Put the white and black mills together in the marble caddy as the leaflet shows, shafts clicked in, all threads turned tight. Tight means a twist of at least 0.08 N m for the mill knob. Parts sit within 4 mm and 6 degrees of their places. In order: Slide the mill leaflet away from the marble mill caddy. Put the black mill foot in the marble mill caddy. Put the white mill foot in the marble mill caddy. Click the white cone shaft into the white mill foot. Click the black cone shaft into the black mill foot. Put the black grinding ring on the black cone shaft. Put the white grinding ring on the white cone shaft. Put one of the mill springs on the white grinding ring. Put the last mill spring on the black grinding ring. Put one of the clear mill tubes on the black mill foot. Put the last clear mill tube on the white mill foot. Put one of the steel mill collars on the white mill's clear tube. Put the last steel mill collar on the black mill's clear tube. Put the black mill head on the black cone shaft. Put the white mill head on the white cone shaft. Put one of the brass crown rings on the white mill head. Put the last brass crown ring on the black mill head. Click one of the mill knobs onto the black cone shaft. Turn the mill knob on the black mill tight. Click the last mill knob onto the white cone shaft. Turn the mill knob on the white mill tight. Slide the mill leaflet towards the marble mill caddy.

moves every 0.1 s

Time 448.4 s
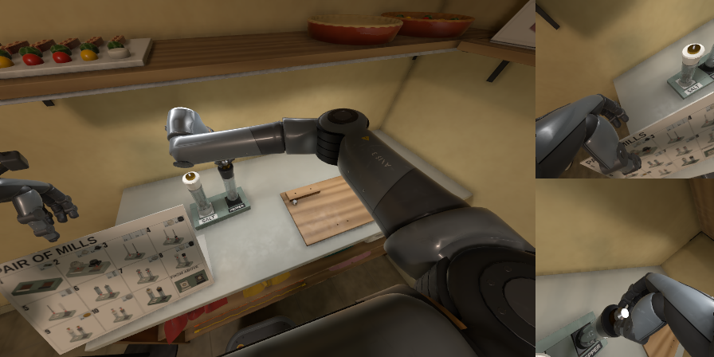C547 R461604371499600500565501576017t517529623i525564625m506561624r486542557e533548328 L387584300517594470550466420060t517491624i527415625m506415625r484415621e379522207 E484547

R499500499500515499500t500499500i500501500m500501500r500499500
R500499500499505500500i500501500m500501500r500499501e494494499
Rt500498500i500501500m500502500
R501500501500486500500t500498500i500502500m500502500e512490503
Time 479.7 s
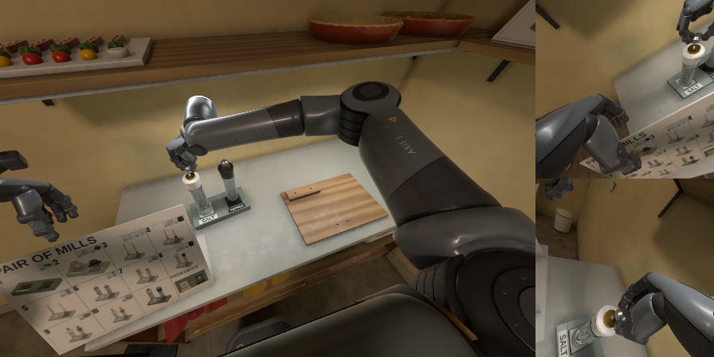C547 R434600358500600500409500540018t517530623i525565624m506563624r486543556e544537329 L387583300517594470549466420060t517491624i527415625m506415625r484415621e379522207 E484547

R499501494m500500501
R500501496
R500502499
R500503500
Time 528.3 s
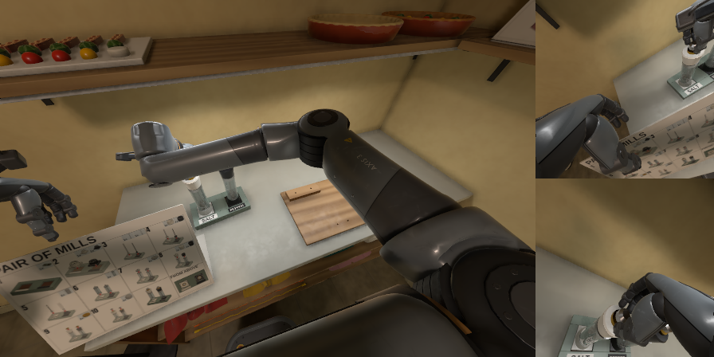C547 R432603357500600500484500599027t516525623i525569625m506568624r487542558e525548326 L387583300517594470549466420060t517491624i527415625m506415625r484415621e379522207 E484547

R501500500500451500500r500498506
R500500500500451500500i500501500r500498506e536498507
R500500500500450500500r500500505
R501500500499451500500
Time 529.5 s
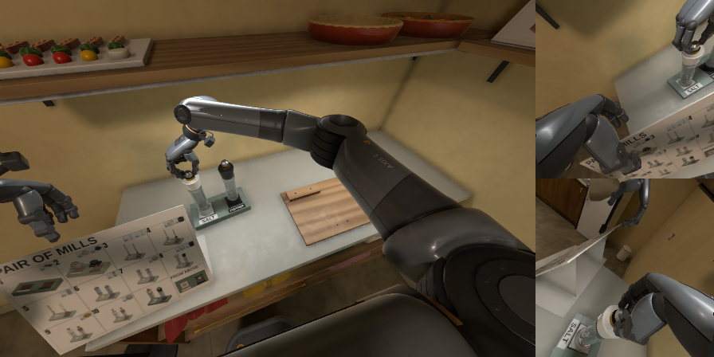C547 R433604357500600500405500469024t517527624i525566625m506567625r487540566e534551328 L388584300517594470549466420060t517491624i527415625m506415625r484415621e379522207 E484547

Rt501509497i500497498m500498498r500500497
Rt501513497i500494499m500495498
Rt501509498i500496499m500497499r500500497
Ri500495499m500497499r500500497
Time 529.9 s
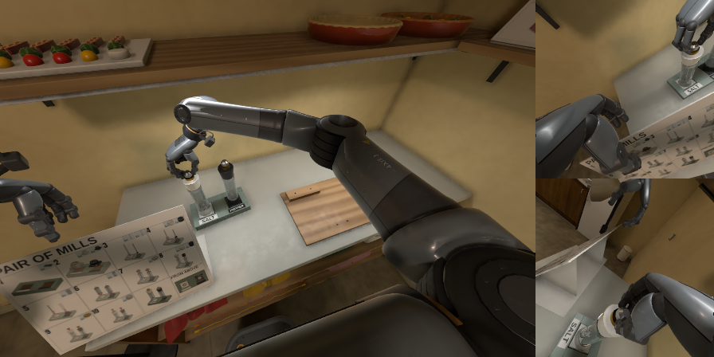C547 R432604357500600500405500469018t517531623i525565624m506565623r487540563e534551328 L387584300517594470550466420060t517491624i527415625m506415625r484415621e379522207 E484547

Rt501506499m500497500r500500497
R501500501r500500497
Rr500500497
Rt501508498
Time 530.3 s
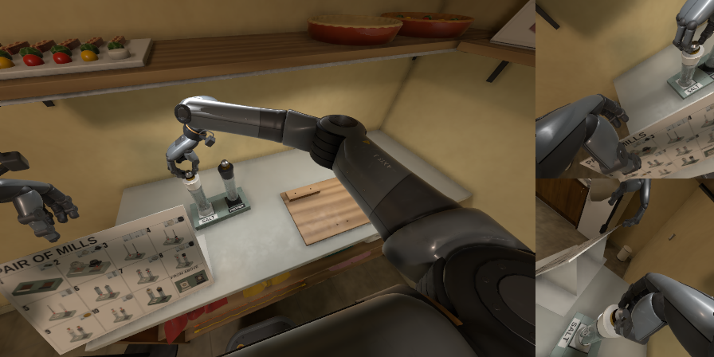C547 R433604357500600500405500469018t517530623i525565624m506564624r487540559e534551328 L387584300517594470550466420060t517491624i527415625m506415625r484415621e379522207 E484547

Ri500495499r500501498
hold
hold
R500500501501514499500m500497499r500501499
R500500501501529500500
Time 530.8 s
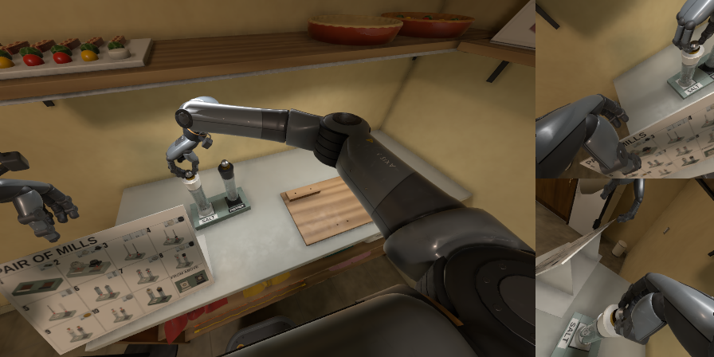C547 R433604357501600501401501484018t517530623i525565624m506564624r487542557e536551328 L388584300517594470549466420060t517491624i527415625m506415625r484415621e379522207 E484547

R500500500500534501500t501509498r500501499
R500500499500531501500t501511498i500494499m500496499
R500500499500519501500t502512497
R499500500499507501500t503508498i500495499m500497499
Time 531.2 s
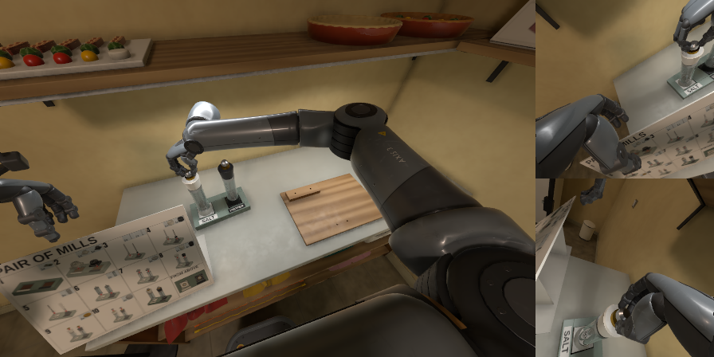C547 R433604357500600500402500520017t515531623i525564625m506564624r486543556e542546330 L387584300517594470550466420060t517491624i527415625m506415625r484415621e379522207 E484547

Rt504509498
Rt504510497i500494498m500496498
Rt504512497m500495498
R500500500500502499500t504513496i499493498
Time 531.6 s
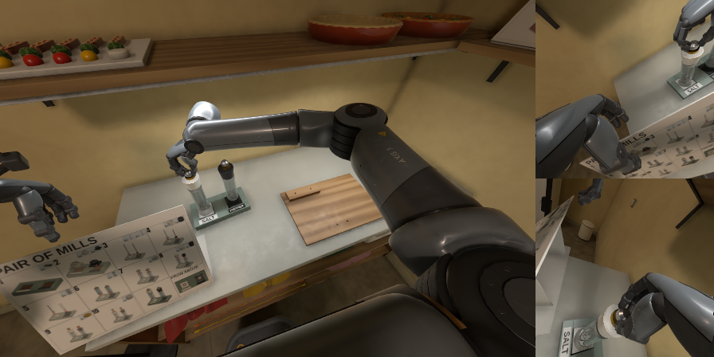C547 R433604357500600500402500521017t515530623i525564624m506564624r486543556e543546329 L387584300517594470549466420060t517491624i527415625m506415625r484415621e379522207 E484547

R500500500500511499500
R500500500500518500500
R500499500501513501500
hold
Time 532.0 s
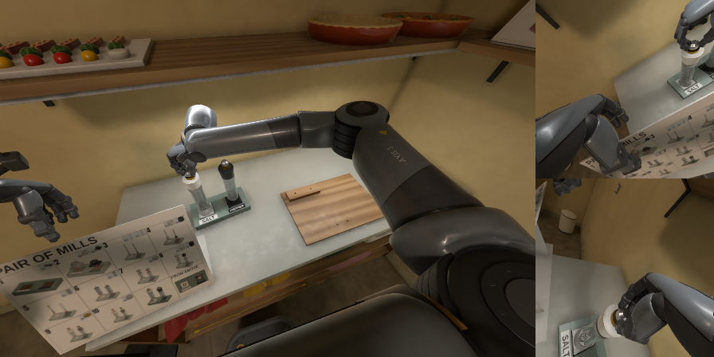C547 R433604357500600500407500538017t515531623i525564624m506564624r486543556e543546330 L388584300517594470549466420060t517491624i527415625m506415625r484415621e379522207 E484547

R500500500500501500500
Rt505512497
hold
hold
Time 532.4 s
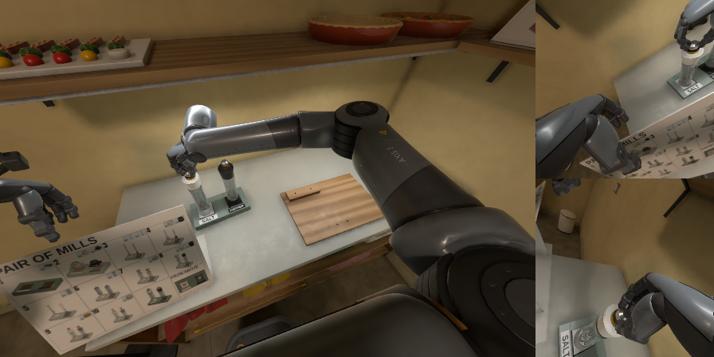C547 R433604357500600500407500538017t515531623i525564624m506564624r486543556e543546329 L387584300517594470549466420060t517491624i527415625m506415625r484415621e379522207 E484547

R500500500500510500500
R500500500500518500500
R500500500500513500500
R500500500500505500500t506513496
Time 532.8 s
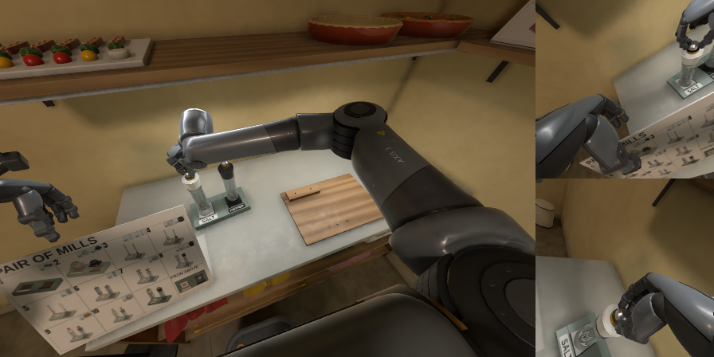C547 R433604357500600500415500553017t516530623i525565624m506563623r486543556e543546329 L387584300517594470550466420060t517491624i527415625m506415625r484415621e379522207 E484547

Rt506511497i499493498m500497499
Rt505513497
R500500500500502500500i499492498
R500500500500513500500
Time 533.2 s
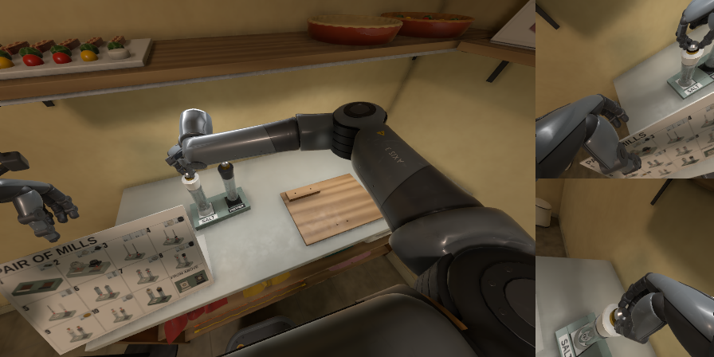C547 R433604357500600500418500557017t517531623i525565625m506563623r486543556e542546329 L387584300517594470550466420060t517491624i527415625m506415625r484415621e379522207 E484547

R500500500500522500500e493498500
R500500499500516500500
hold
hold
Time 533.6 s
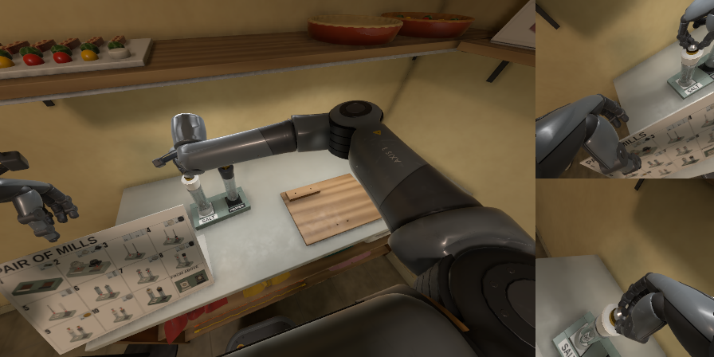C547 R433604357500600500429500571016t516531623i525565625m506562623r486543556e541545329 L388584300517594470549466420060t517491624i527415625m506415625r484415621e379522207 E484547

hold
R500500500500509500500
R500500500500517500500
R499500500500512500500
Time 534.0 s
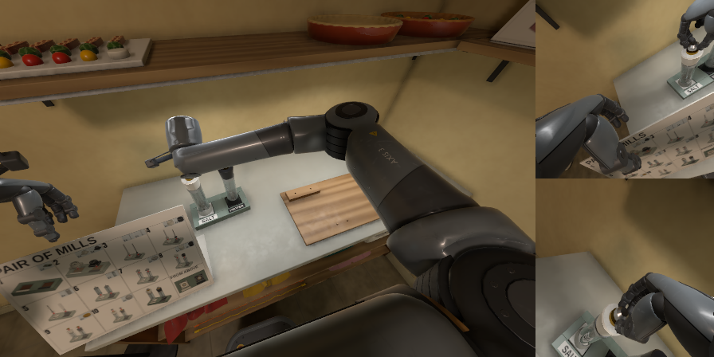C547 R433604357500600500440500580016t516531623i525565625m506562623r486543556e539546329 L387583300517594470550466420060t517491624i527415625m506415625r484415621e379522207 E484547

hold
R500500500500501500500
hold
Rt505509497i499493498m500499499
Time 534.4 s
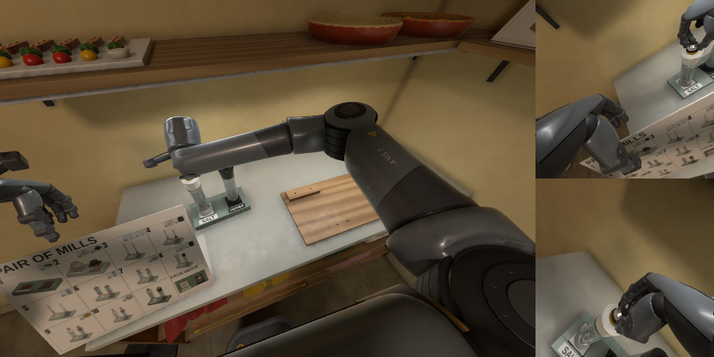C547 R433604357500600500441500581016t516531623i525565625m506562623r486543556e538546329 L387584300517594470549466420060t517491624i527415625m506415625r484415621e379522207 E484547

Rt502503500i500498500m500499500
R499499500t500499500i500501500m500501500
Rt500499500i500501500m500502500
Rt500499500i500502500m500503500
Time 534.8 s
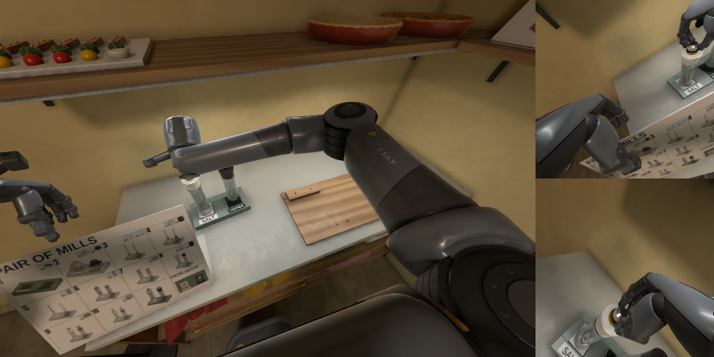C547 R433604357500600500442500581020t515528624i525567625m506564623r486543556e538546329 L387584300517594470549466420060t517491624i527415625m506415625r484415621e379522207 E484547

Rt500498500i500502500m500503500
Rt501494500i501505500m500506501r500499502
Rt501492500m500506501r500499505
Rt502492500m500505501r500498506
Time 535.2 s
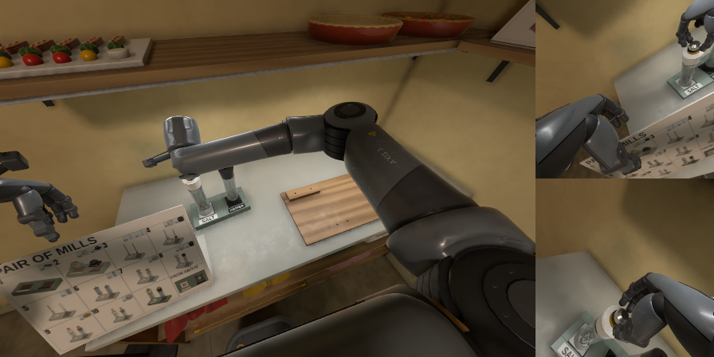C547 R433604357500600500442500581033t516522624i526572625m506570624r487541560e538546329 L387584300517594470550466420060t517491624i527415625m506415625r484415621e379522207 E484547

Rt501497500r500498506
R501499500i500501500m500502500r500499505
R501493500t500495500i501506500m500507500r500500504
R502486500t500494500i501508500m500508500
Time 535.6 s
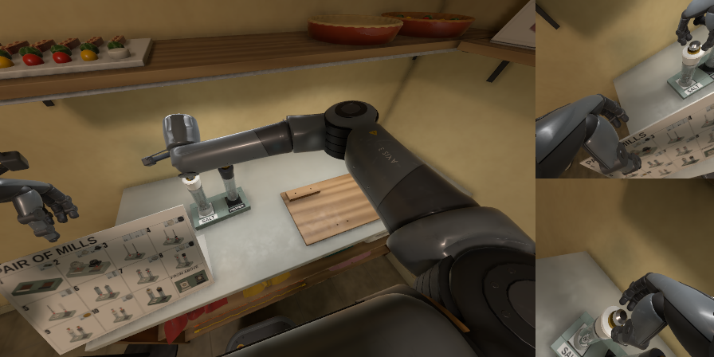C547 R433603357500600500442500581039t517519624i526574625m506574624r487540566e538545329 L387584300517594470549466420060t517491624i527415625m506415625r484415621e379522207 E484547

R507484499
R514484498500499500500m500503500
R526486497500497500500
R538489497500496500500e539488500
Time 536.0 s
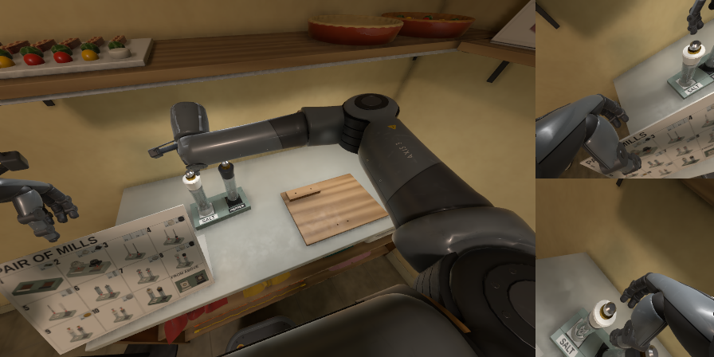C547 R441595356500600500439500579050t517514624i527580625m506580624r487540566e546542330 L388584300518594470549465420060t517491624i527415625m506415625r484415621e379522207 E484547

R547491499500495500500e547488497
R551492500499494499500
R552496501499493499500
R552499504500492500500
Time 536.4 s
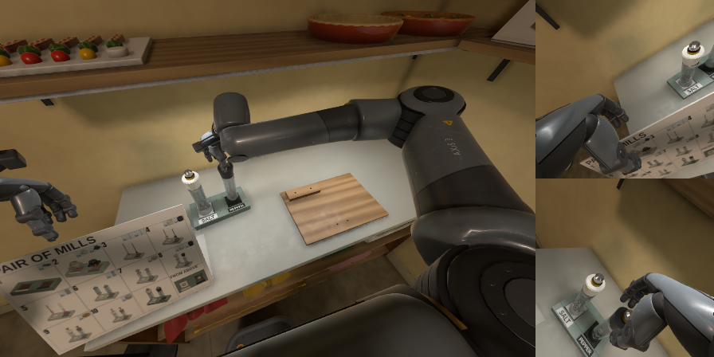C547 R463592356500600500432500573050t517514624i527580625m506580624r487540567e567538327 L387583300517594470549466420060t517491624i527415625m506415625r484415621e379522207 E484547

R552501506500492500500
R551503508499493499500
R551506509499493499500e541492476
R551507511500493500500e537490474
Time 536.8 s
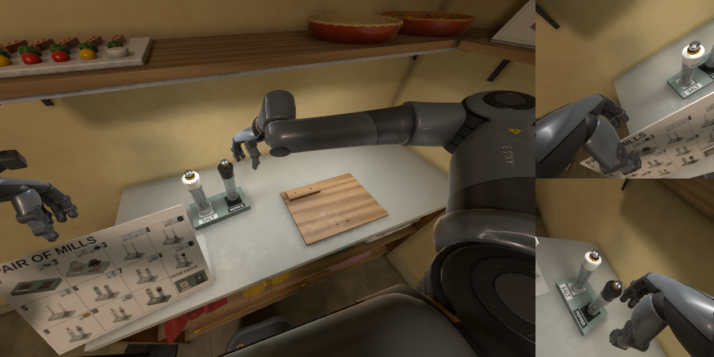C547 R486594360500600500424500565050t517514624i527580625m506580624r487540567e588537317 L387583300517594470549466420060t517491624i527415625m506415625r484415621e379522207 E484547

R550508512500493499500
R549509512499494499500 L500501501t500497500i500503500m500503500r500503500
R549511513499494500500 L501504506499501500500t500491500i499508500m500508500r501508500
R549512515500494500500 L502509511498502499500t500498500i500501500m500501500r501506500
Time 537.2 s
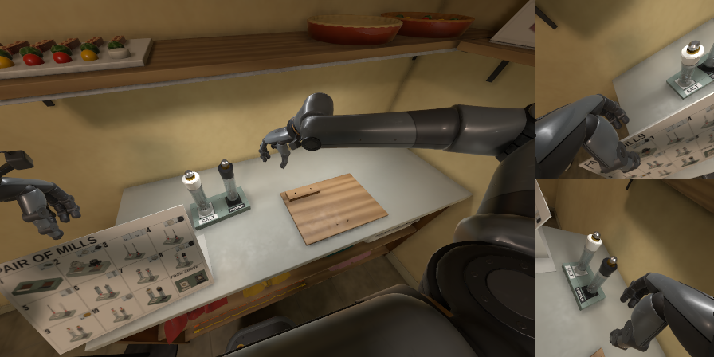C547 R505598365500600500419500558050t517514624i527580625m506580624r487540567e601534306 L388584301517594470549465420053t517488624i527419625m506418625r484418621e378523209 E484547

R548513516500495499500 L504517514496504497500t500494500i500502500m500501500r500505500
R547514516500496499500 L506525512494506496500t500499500i500502500m500503500r500502500
R547515517500496499500 L506530506493506496500t500496500i500505500m500505500r500505500
R545515516500496500500 L507531499494505497500t500496500i500505500m500505500
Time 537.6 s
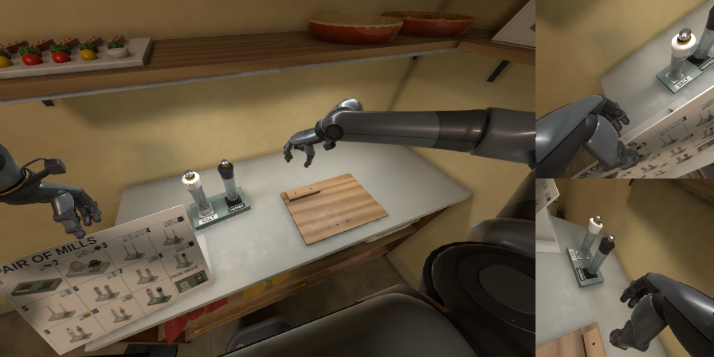C547 R526604371500600500415500552050t517514624i527580625m506580624r487540567e607533298 L390594305520590460541456420046t517484624i526422625m506422625r485424621e374530218 E484547

R541514514500497500500 L507529493496504498500t500496500i500505500m500505500
R535512512500498499500 L507526490497503498500t500494499i500504499m500502499
R526509509 L505520491498502498500t500499500i500502500m500502500
R516506506 L503513493t500499500
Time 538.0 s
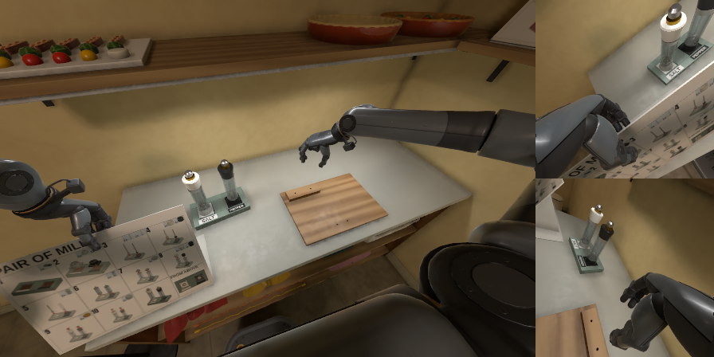C547 R542610377500600500413500550050t517514624i527580625m506580624r487540567e609534296 L393606302520587454535450421036t517479624i526427625m506426624r485427621e373533219 E484547

R508503503500499500500 L501506497500501500500t500501500
L500502499
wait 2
Lt500495500i499506500m500505500r500505500
hold
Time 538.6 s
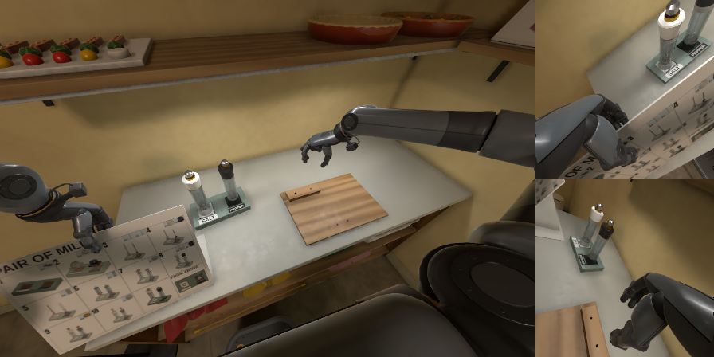C547 R543610378500600500413500549050t517514624i527580625m506580624r487540567e609535296 L393607301520587454535450420034t517479624i526429625m506428625r485428621e373533219 E484547

Lt500495500i499506500m500505500r500505500
Lt500496500i499506500m500505500r500505500
Lt500496500i499506500m500505500r500504500
R500500500 Lt500496500i499506500m500505500r500505500
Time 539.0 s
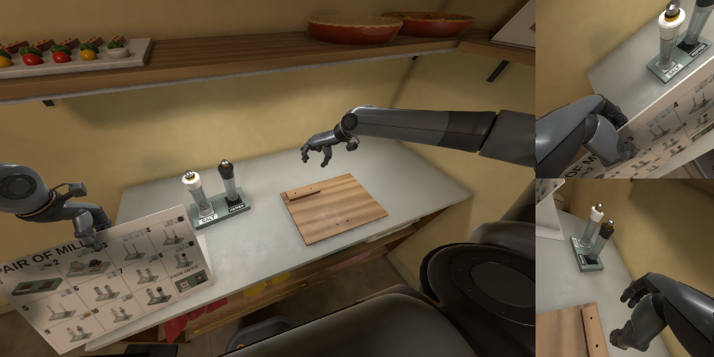C547 R543610378500600500413500549050t517514624i527580625m506580624r487540567e609535296 L393607301520587454535450420020t517473624i525437625m506435625r486435621e373533219 E484547

Lt500496500i499506500m500505500r500505500
Lt500496500i499506500m500505500r500505500
Lt500495500i499507500m500506500r500505500
Lt500495500i499506500m500506500r500505500
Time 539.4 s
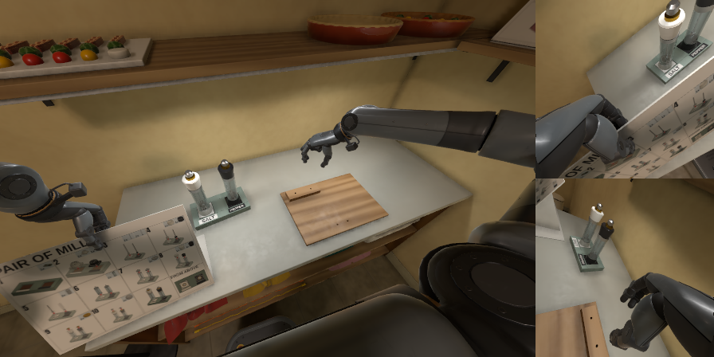C547 R543610378500600500413500549050t517514624i527580625m506580624r487540567e609535296 L393607301520587454535450420010t517468624i524443625m506440625r486440621e373533219 E484547

Lt500495500i500505499m500506500r500505500
Lt500495500i500502499m500505500r500505500
L500499499t500495500i500501499r500505500
L500498499t501494498i499506498m500502499r501507500
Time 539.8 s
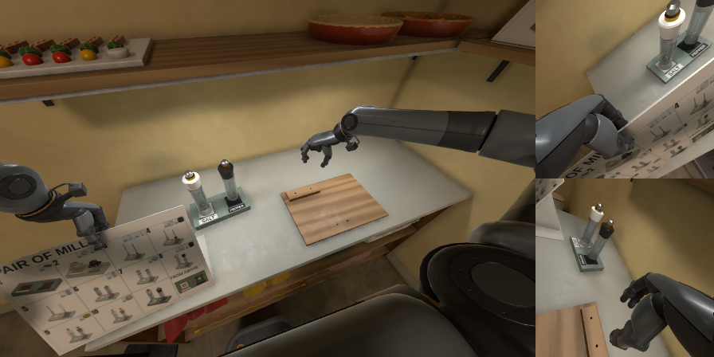C547 R543610378500600500413500549050t517514624i527580625m506580624r487540567e609535296 L393607301520587454535450420000t517464624i524446625m506447626r487447621e373533219 E484547

L500498500t501488495i499511496m500504497
L500498500t502482492i499514495m500505496r500504498
Li499511496r500504498
Lt503481493i499512496m500504499
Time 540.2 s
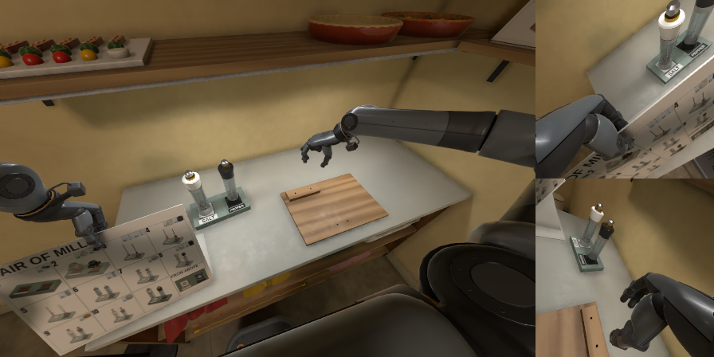C547 R543610378500600500413500549050t517514624i527580625m506580624r487540567e609535296 L393606301520587454534450420000t517463623i524449625m506448624r487449621e373532219 E484547

Lr500503499
L504499501
R500500500 L510499503
L516499506499499500500
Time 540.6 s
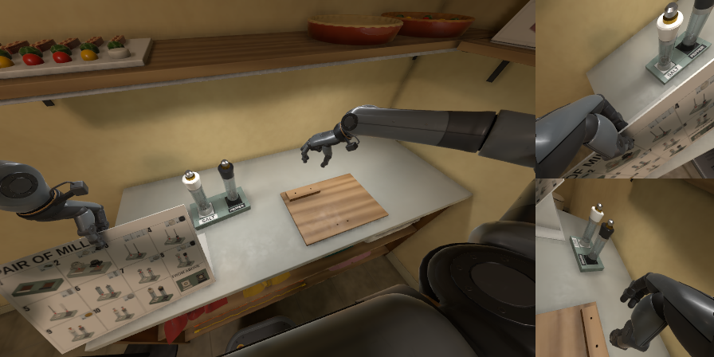C547 R543610378500600500413500549050t517514624i527580625m506580624r487540567e609535296 L395606302520587454535450420000t517464623i524450625m506449624r487449622e373533220 E484547

L522499509
L527499511
L530499511
L531499511500499500500
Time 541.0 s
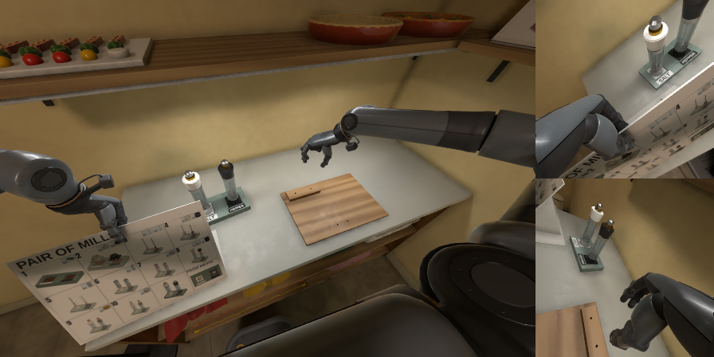C547 R543611378500600500413500549050t517514624i527580625m506580624r487540567e609535296 L406606306520586454535450421000t516464624i524450625m506449624r487449622e372537227 E484547

L531499511
L531499511
L531499511i499510496m500503498r500504498
L531500512500499500500
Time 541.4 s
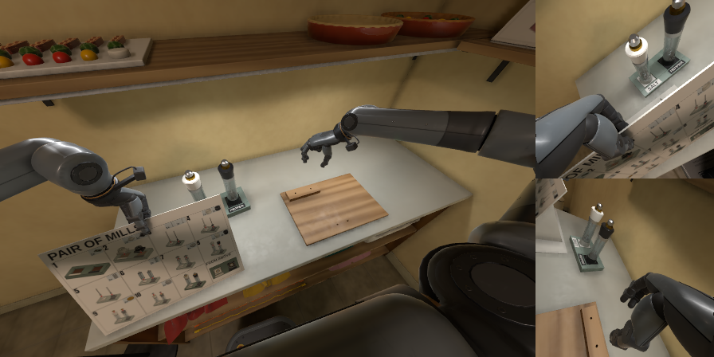C547 R543610378500600500413500549050t517514624i527580625m506580624r487540567e609535296 L418606310521586454536450421000t517464624i524450625m506449624r487449622e372542237 E484547

L531500512
L531499511
L531499511
L531499511500499500500
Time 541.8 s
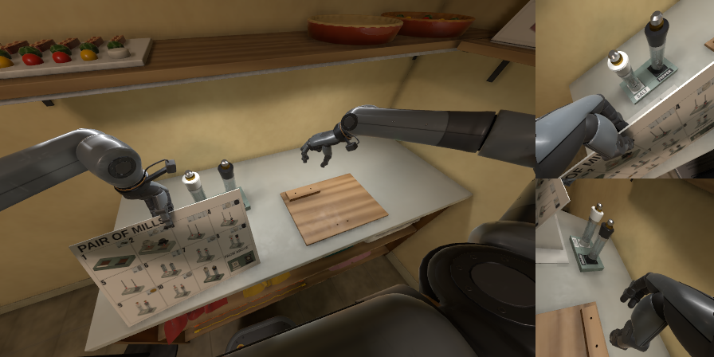C547 R543610378500600500413500549050t517514624i527580625m506580624r487540567e609535296 L433606316521586454536450422000t517464624i524450625m506449624r487449621e375547250 E484547

L531499511
L530500512
L530500511500499500500
L531499511
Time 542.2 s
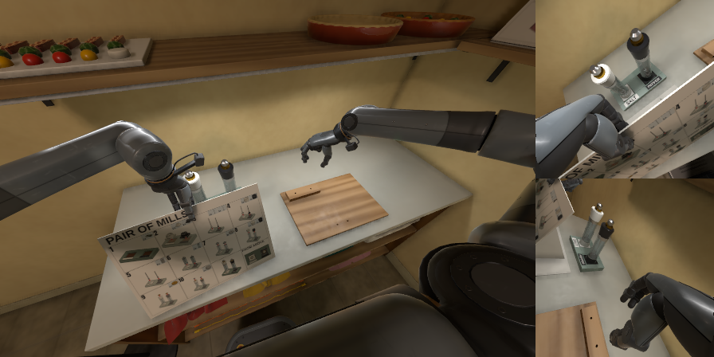C547 R543611378500600500413500549050t517514624i527580625m506580624r487540567e609535296 L447606321522586454537449422000t516464624i524450625m506449624r487449621e380550262 E484547

L531499511
L528499510
L525500509m500502499
L520499507
